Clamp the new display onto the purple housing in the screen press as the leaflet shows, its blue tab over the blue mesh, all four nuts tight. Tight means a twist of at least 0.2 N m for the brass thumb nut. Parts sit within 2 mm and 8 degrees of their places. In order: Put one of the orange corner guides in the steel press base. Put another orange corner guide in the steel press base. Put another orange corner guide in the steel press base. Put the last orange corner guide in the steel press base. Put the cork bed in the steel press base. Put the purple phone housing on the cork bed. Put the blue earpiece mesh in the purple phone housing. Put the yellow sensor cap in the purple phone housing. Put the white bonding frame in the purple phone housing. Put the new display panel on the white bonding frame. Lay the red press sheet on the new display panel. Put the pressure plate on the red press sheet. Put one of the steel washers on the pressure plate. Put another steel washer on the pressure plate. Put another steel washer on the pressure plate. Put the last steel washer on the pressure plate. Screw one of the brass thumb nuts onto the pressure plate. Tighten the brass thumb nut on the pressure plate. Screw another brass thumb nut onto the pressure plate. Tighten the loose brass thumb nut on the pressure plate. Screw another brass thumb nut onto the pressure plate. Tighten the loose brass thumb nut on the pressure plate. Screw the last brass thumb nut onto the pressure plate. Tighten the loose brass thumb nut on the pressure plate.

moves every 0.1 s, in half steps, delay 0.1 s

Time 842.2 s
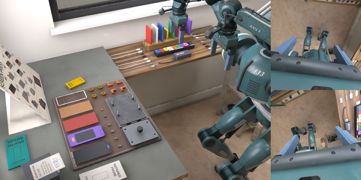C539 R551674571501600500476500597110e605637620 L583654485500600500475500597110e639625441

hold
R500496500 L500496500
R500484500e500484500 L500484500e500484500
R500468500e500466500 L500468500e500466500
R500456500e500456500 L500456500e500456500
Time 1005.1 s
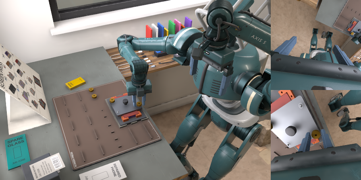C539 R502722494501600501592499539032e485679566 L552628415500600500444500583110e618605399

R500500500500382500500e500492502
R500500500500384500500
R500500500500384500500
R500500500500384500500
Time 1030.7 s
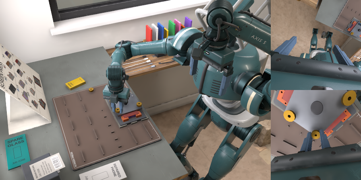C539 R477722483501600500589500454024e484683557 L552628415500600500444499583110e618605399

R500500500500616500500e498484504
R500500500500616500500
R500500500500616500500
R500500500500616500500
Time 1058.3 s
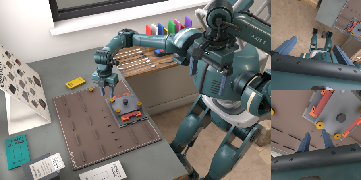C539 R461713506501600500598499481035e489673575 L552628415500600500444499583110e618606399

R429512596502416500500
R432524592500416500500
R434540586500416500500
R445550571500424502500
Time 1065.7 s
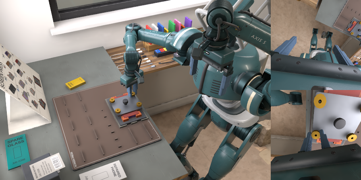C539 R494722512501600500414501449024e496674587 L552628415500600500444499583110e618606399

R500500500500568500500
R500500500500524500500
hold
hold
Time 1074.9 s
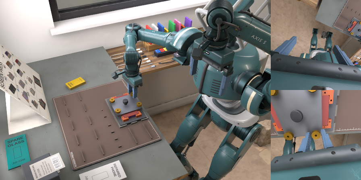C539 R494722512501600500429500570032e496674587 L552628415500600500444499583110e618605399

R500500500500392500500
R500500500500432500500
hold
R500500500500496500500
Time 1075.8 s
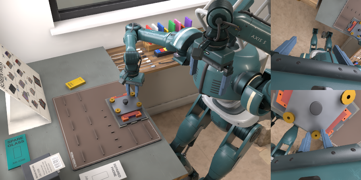C539 R494722512501600500412501548024e496674587 L552628415500600500444499583110e618605399

R500500500500616500500
R500500500500618500500e500496500
R500500500500616500500
R500500500500618500500
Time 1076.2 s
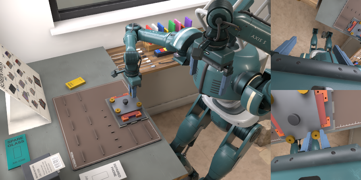C539 R494722512501600500481500598024e496673587 L552628415500600500444500583110e618605399

R500500500500618500500
R500500500500616500500
R500500500500616500500
R500500500500618500500e500494502
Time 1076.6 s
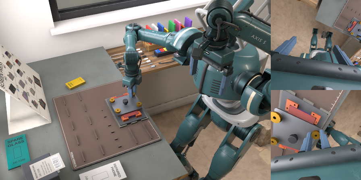C539 R494722512501600500564499577024e496674587 L552628415500600500444500583110e618605399

R500500500500616500500
R500500500500616500500
R500500500500618500500
R500500500500616500500
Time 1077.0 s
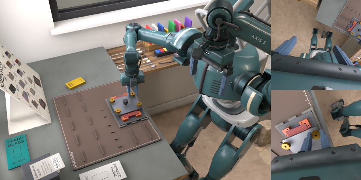C539 R494722512501600500600499500024e496673588 L552628415500600500444499583110e618606399

R500500500500616500500
R500500500500616500500
R500500500500616500500e500496500
R500500500500616500500
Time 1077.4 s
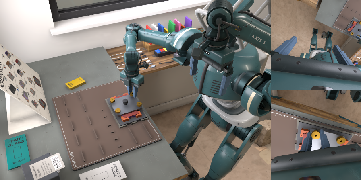C539 R494722512501600500564499423024e496674588 L552628415500600500444500583110e618605399

R500500500500616500500
R500500500500618500500
R500500500500618500500
R500500500500616500500
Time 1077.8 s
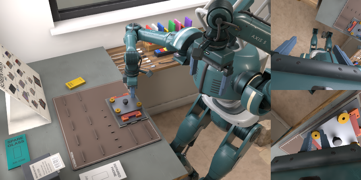C539 R495722512500600500481500402024e496674587 L552628415500600500444499583110e618605399

R500500500500616500500e498496498
R500500500500616500500
R500500500500608500500
R500500500500568500500
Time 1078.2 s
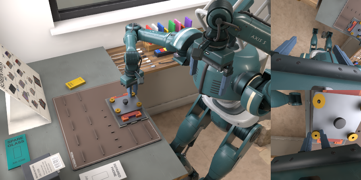C539 R494722512500600500413501451024e496674587 L552628415500600500444499583110e618606399

R500500500500526500500
hold
hold
R500500500500490500510
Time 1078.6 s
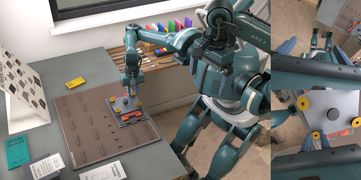C539 R494722512501600500405501470024e496674587 L552628415500600500444500583110e618606399

R500500500500450500508
R500500500500408500500
R500500500500388500500
R500500500500384500500e500494500
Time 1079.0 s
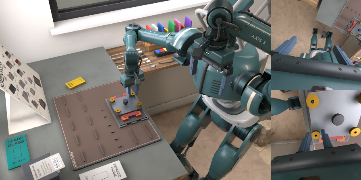C539 R494722512501600500428501430032e496674587 L552628415500600500444499583110e618606399

R500500500500382500500
R500500500500382500500
R500500500500384500500
R498500500500384500500
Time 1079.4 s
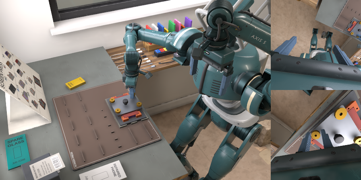C539 R495722512501600500509500400032e496674587 L552628415500600500444499583110e618606399

R500500500500384500500
R500500500500384500500
R500500500500382500500e500492502
R500500500500384500500
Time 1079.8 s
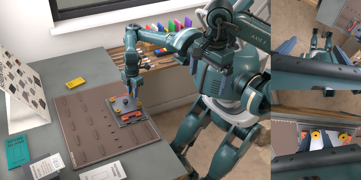C539 R494722512501600500582500443032e496673587 L552628415500600500444499583110e618606399

R500500500500384500500
R500500500500382500500
R500500500500384500500
R500500500500384500500
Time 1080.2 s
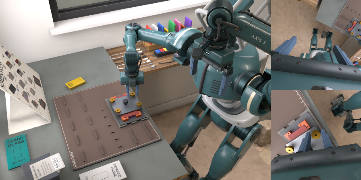C539 R494722512501600500596499527032e496673587 L552628415500600500444499583110e618605399

R500500500500382500500
R500500500500384500500
R500500500500384500500
R500500500500384500500e500494500
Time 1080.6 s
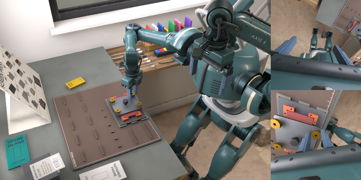C539 R494722512501600500541500591032e496674587 L552628415500600500444499583110e618605399

R500500500500384500500
R500500500500384500500
R500500500500382500500
R500500500500382500500
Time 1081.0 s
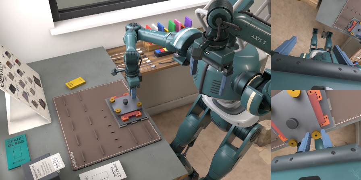C539 R494722512501600500455500590032e496673587 L552628415500600500444499583110e618605399

R500500500502384500500
R500500500502392500500
R500500500500432500500
hold
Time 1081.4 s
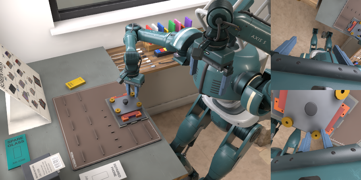C539 R494722512501600501404501529032e496674587 L552628415500600500444499583110e618605399

R500500500500496500500
hold
hold
R500500500500550500489e500492502
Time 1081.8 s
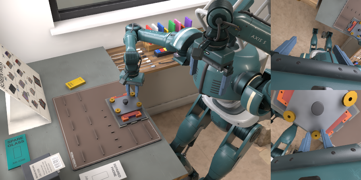C539 R494722512501600500403501524032e496674587 L552628415500600500444499583110e618605399

R500500500500598500500
R500500500500616500500
R500500500500616500500
R500500500500618500500
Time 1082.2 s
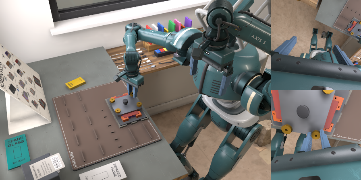C539 R494722512501600500441500581024e496673587 L552628415500600500444499583110e618605399

R500500500500618500500
R500500500500616500500
R500500500500616500500
R500500500500616500500e500494500
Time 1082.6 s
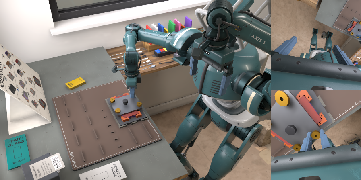C539 R494722512501600501525499597024e496674587 L552628415500600500444499583110e618605399

R500500500500616500500
R500500500500618502500
R500500500500616502500
R500500500500616500500
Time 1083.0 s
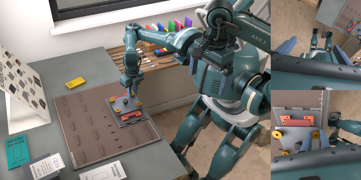C539 R494722512501600501591499542024e496674587 L552628415500600500444500583110e618605399

R500500498500618500500
R500500498500618500500
R500500500500616500500e500494500
R500500500500616502500
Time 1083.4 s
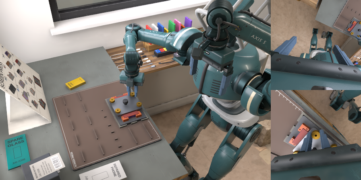C539 R494722512501600501590499457024e496674587 L552628415500600500444500583110e618605399

R500500500500616502500
R500500500500616500500
R500500500500616500500
R498500500500616500500
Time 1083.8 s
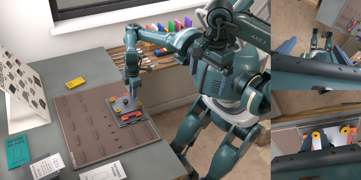C539 R495722512501600500525500403024e496674587 L552628415500600500444499583110e618605399

R498500500500618500500
R498500500500618500500
R500500500500616500500e500494500
R500500500500616500500
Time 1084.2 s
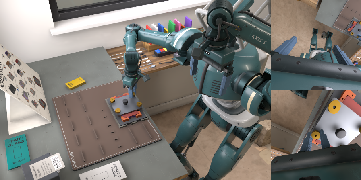C539 R495722512501600500441501419024e496674587 L552628415500600500444499583110e618605399

R500500500500608500500
R500500500500568500500
R500500500500524500500
hold
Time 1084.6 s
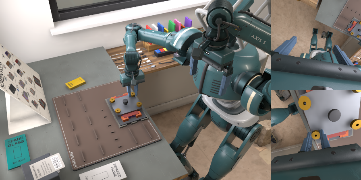C539 R494722512501600500405501469024e496674587 L552628415500600500444500583110e618605399

hold
hold
R500500500502452500510
R500500500502402500508
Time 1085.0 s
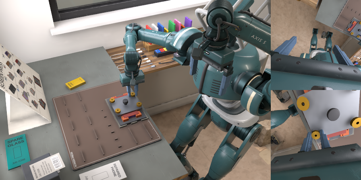C539 R494722512501600500410501457024e496674587 L552628415500600500444499583110e618605399

R500500500500384500500
R500500500500384500500
R500500500500384500500e500496502
R500500500500384500500
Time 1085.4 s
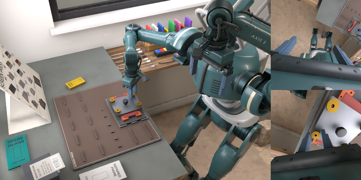C539 R494722512501600501475501403032e496674587 L552628415500600500444499583110e618605399

R500500500498382500500
R500500500498382500500
R500500500500384500500
R500500500500384500500
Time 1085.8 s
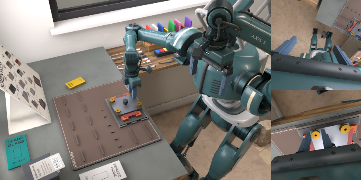C539 R494722512501600500559500420032e496674587 L552628415500600500444499583110e618605399

R500500500500384500500e500494502
R500500500500384500500
R500500500500384500500
R500500500500384500500
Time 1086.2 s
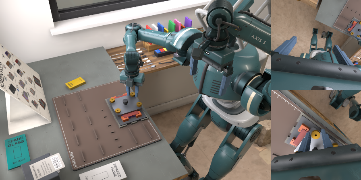C539 R495722512501600500600499494032e496674587 L552628415500600500444499583110e618606399

R500500500500384500500
R500500500500384500500
R500500500500384500500
R500500500500382500500e500496500
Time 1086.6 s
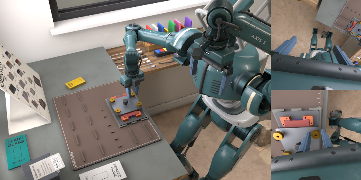C539 R494722512501600500568499573032e496674587 L552628415500600500444499583110e618606399

R500500500500384500500
R500500500500384500500
R500500500500384500500
R500500500500384500500
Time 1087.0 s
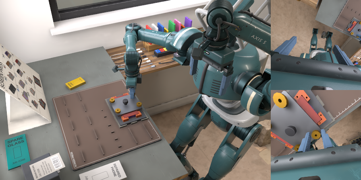C539 R494722512501600500487500599032e496674587 L552628415500600500444499583110e618605399

R500500500500384500500e500496500
R500500500500382500500
R498500502502382500500
R500502502502392500500
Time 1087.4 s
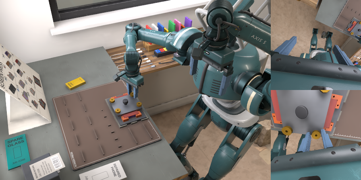C539 R494722512501600500415500552032e496673587 L552628415500600500444499583110e618605399

R500500500500434500500
R500500498500476500500
R500500500
hold
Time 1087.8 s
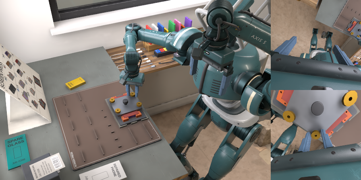C539 R494722512501600501403501525032e496674587 L552628415500600500444499583110e618605399

R500500500500508500468
R500500500500542500500
R500500500500580500500
R500500500500596500500e500494502
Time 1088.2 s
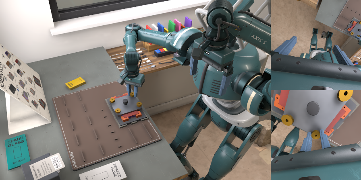C539 R494722512501600501415500553024e496674587 L552628415500600500444499583110e618605399

R500500500500598500500
R500500500500600500500
R500500500500600500500
R500500500500600500500
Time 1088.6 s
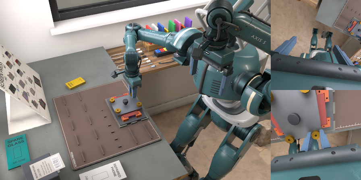C539 R494722512501600501474500597023e496673587 L552628415500600500444500583110e618606399

R500500500500600500500
R500500500500600500500
R500500500500600502500
R500500500500600502500e500494500
